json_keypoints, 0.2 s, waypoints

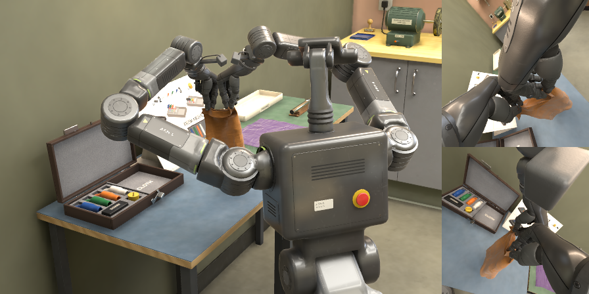R 399 134 296, 0 -1 -100, 80 60 -1, 0, tips 15 42 125, 22 53 126, 4 49 125, -13 47 122, -28 49 109. L 457 181 280, 0 0 -100, -75 67 0, 0, tips 14 -38 124, 24 -47 124, 6 -47 124, -10 -43 56, -22 -42 51. Base. Camera -1264 649 862, 89 -26 -37, -29 -96 -2
{"right": {"points": [398.9, 134.2, 416.4, 390.5, 127.6, 296.5, 406.5, 139.6, 296.3], "thumb": [15.2, 42.0, 124.8], "index": [21.6, 52.8, 126.3], "middle": [3.5, 49.1, 125.4], "ring": [-12.8, 47.1, 122.0], "little": [-27.6, 48.9, 109.3]}, "left": {"points": [457.1, 180.7, 400.0, 449.5, 187.2, 280.0, 464.4, 173.9, 280.0], "thumb": [13.8, -38.0, 124.0], "index": [23.6, -47.0, 124.4], "middle": [5.8, -46.6, 124.3], "ring": [-9.7, -43.4, 55.6], "little": [-22.0, -41.9, 50.5]}, "base": [0.0, 0.0, 0.000]}

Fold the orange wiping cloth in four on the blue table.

{"right": {"points": [398.8, 134.2, 416.5, 390.4, 127.6, 296.5, 406.4, 139.6, 296.4], "thumb": [20.8, 83.9, 99.6], "index": [18.6, 27.4, 113.5], "middle": [4.7, 38.5, 119.0], "ring": [-12.8, 47.9, 121.9]}, "left": {"points": [457.2, 180.7, 399.9, 449.7, 187.3, 279.9, 464.6, 173.9, 279.9], "thumb": [20.5, -77.6, 100.9], "index": [17.1, -29.5, 114.8], "middle": [3.2, -29.1, 111.9], "ring": [-9.8, -43.6, 55.5], "little": [-21.3, -41.1, 51.2]}}
